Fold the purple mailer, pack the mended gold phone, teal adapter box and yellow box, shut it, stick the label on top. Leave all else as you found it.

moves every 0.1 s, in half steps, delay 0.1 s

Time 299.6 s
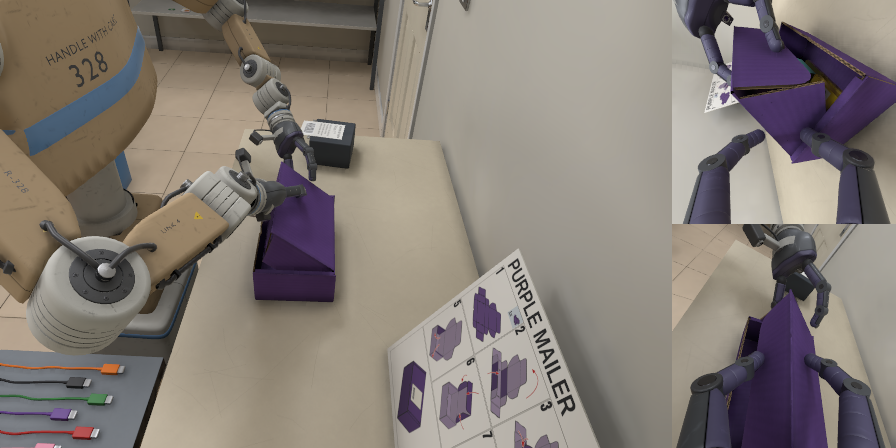C541 R482644429527561575592460500046t500469646i500532647e444592324 L492649452538541417463589527039t500526645i500470647e437592549

R486526494503500529500 L494510500t500521503
R484508490500500534500i500494499 L495502504t500523503
R488494487500500540500t500510498i500483496 L494498508t500524503
R487488485501500542500t500511498i500481496 L493494513t500523502
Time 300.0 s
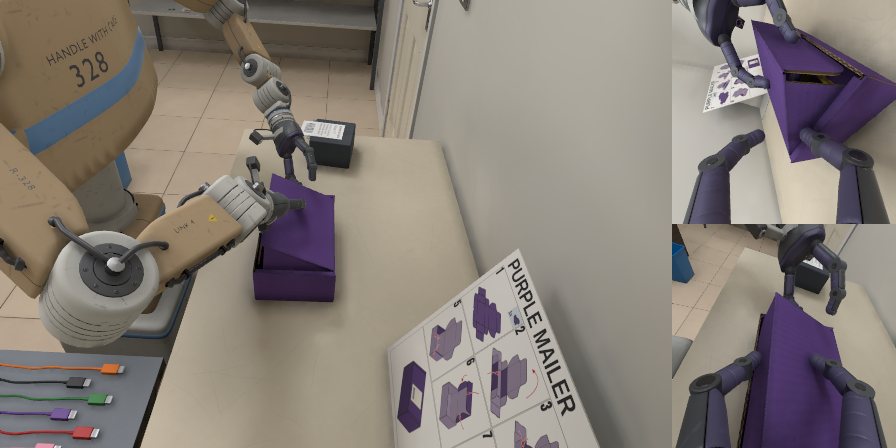C541 R479648428514564576598480500054t500467646i500537647e445592326 L492649453538541417462589527041t500528646i500470647e437591550

R488490487502500541500t500506499i500487498 L493490519
R493492492506500540500t500504499i500490498 L495488525
R496496495508500539500t500505499i500490498 L496482526t500511500
R499496496508500539500t500506499i500489498 L498476528t500489499
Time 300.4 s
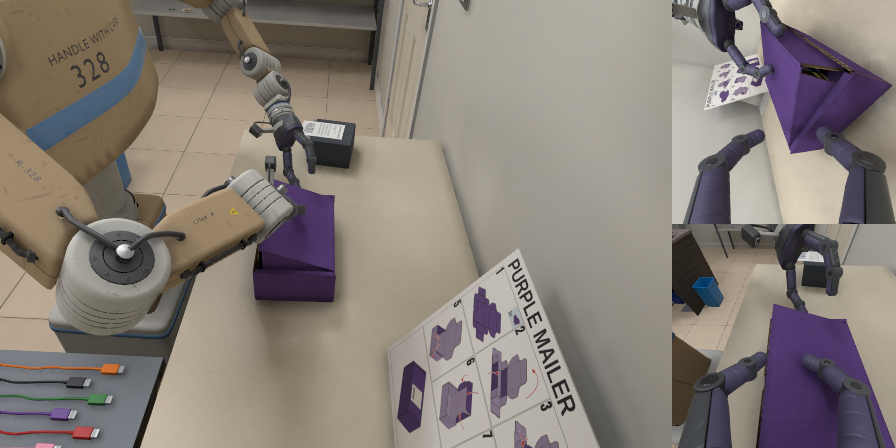C541 R478646427496562578600507499038t500473645i500528645e448589328 L492647457537542417462588527061t500548647i500470647e435589553

R497500497508502537500t500507499i500488498 L498476534t500483499
R497504497508502531500i500493499 L499476536t500486499
R497510497504500520500t500502500i500497500 L499474542
R496518499500500506500t500492502i500508503e509498514 L499470549
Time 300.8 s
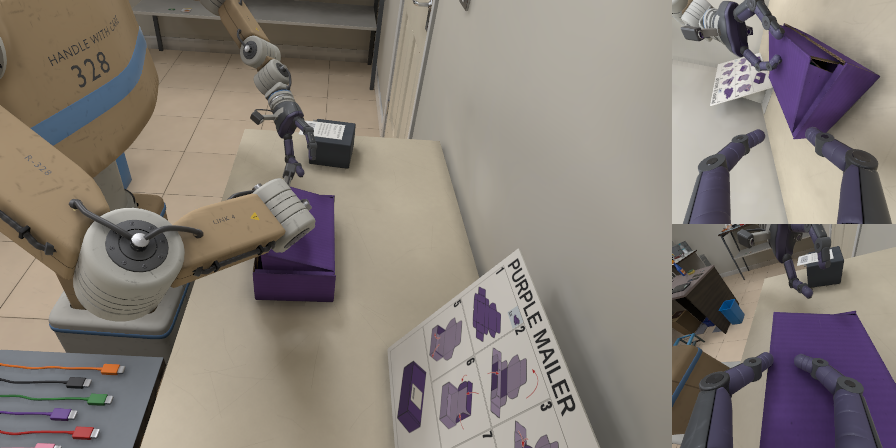C541 R478647426484555582596529499022t500480644i500519644e450589332 L492643464537542417462588527046t500532646i500470647e433584557

R494520500497500497500t500489502i500514503 L499478536t500499500
R494518500497500490500i500517503 L499488517
R495518497496500489500i500515502
R497518497496500487500i500512502
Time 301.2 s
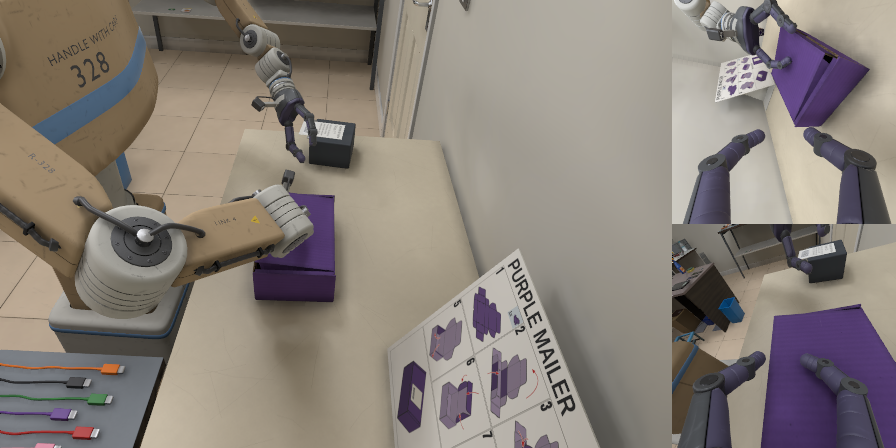C541 R477651427485557581596526499042t500470646i500528646e451590333 L492639471537542417462588527044t500531646i500470647e429579561

R497518497496498487500i500509501
R496516499496498487500
R497512499
R497506499497500497500i500505501
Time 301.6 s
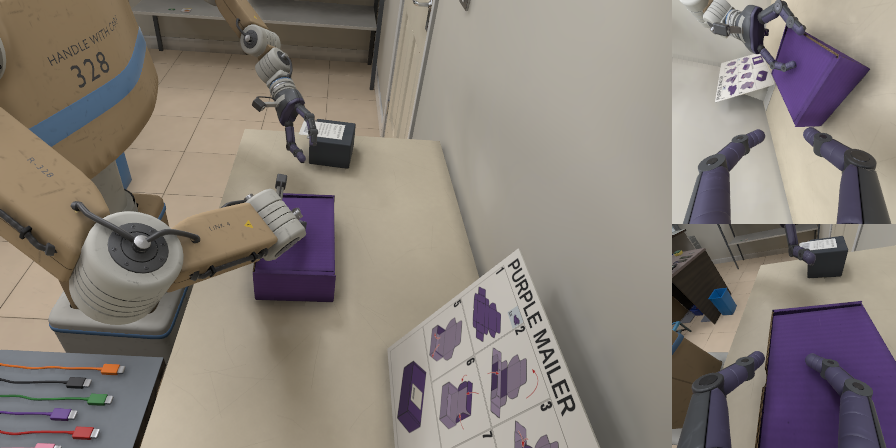C541 R477654427490560579599517500047t500469646i500532646e450591332 L492639471537542417462588527044t500531646i500470647e429579561

R497490490
R495468478
R499448469i500502501
R496442468i500496500
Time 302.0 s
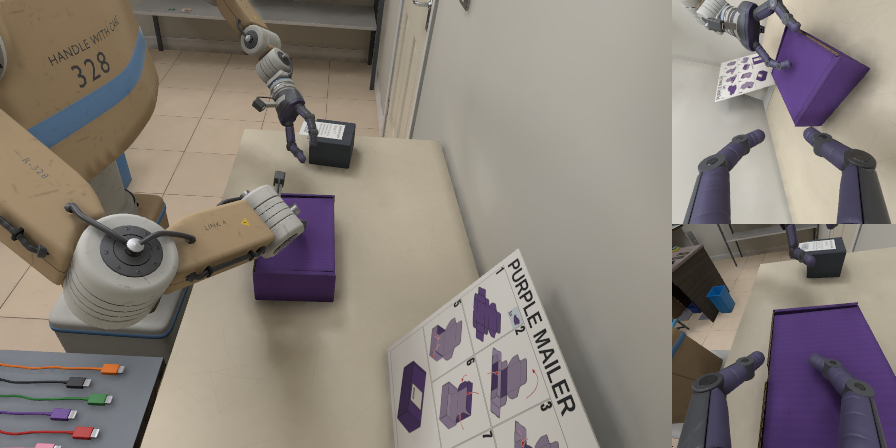C541 R477650424490561579599516500051t500469646i500537648e449590330 L492640471537542417462588527044t500531646i500470647e429580561

R497458478i500494499
R497478490
Ri500497499
R497498499
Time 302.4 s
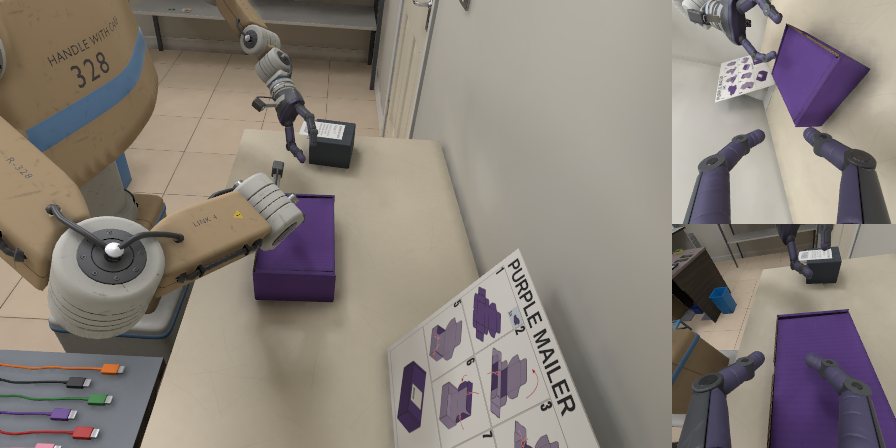C541 R477644420490561579599517500046t500469646i500532647e449586325 L492639471537542417462588527044t500531646i500470647e429579561

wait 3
L497496497
hold
hold
R483492447503500495500 L488510548496494501500t500497500i500503500
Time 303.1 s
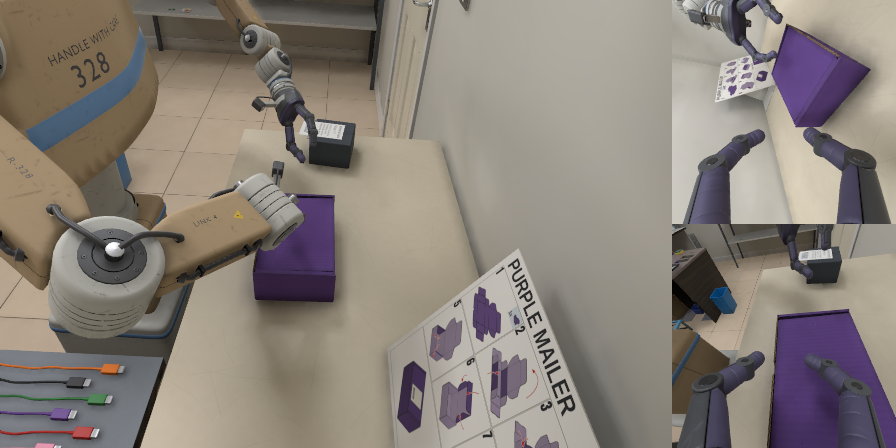C541 R477644420490561579599517500045t500469646i500531646e449586325 L492639470537542417462588527044t500531646i500470647e429579561

R468488393506500492500 L479524599492490502500t500495500i500505500
R457484365507502489500e421470395 L472530624492488500500t500495500i500505500
R457484369505502490500e418460406 L475528621492488500500t500495500i500505500
R457482369505502488500 L476528625494486500500t500498500i500502500
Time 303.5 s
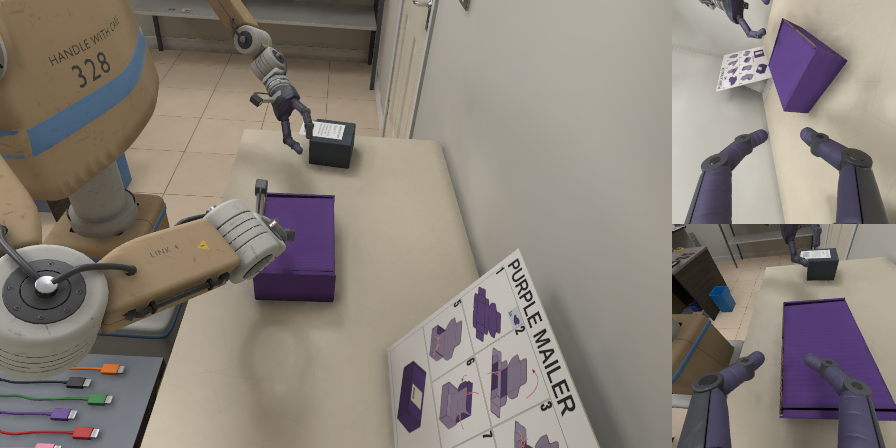C541 R472642403494559580599512499045t500469646i500531646e438583310 L489643487542539418460589521036t500526646i500474647e422576565

R455484371505502488500 L478526624494486500500t500492498i500511497
R453480370503504489500 L477524627496484499500t500498500i500503500
R456482380503506489500 L476524625497482499500t500492498i500511497
R470486424 L476526623499478496500t500501501i500498501
